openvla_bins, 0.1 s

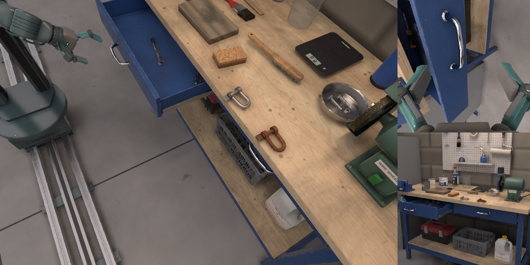R -399 -310 950, 56 8 82, -67 63 40, 96. Base. Camera 802, 7 -50 -86

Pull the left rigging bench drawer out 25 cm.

done
